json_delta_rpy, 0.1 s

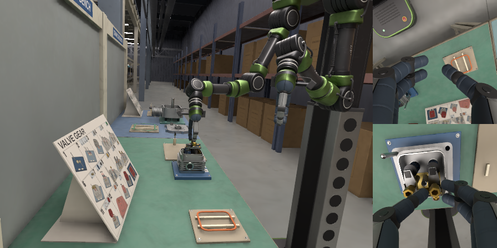R 567 11 155, 0 -1 -100, 0 -100 1, 18, tips 0 -18 145, 12 17 147, -12 17 147. L 360 381 320, 0 0 -100, 50 87 0, 20, tips 0 19 145, 12 -18 146, -12 -18 147. Base. Camera 756 1094 437, -14 -97 -19, -99 13 6

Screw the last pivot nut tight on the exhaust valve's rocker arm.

{"right": {"rotation": {"roll": 0.2, "pitch": -0.1, "yaw": 11.6}}}
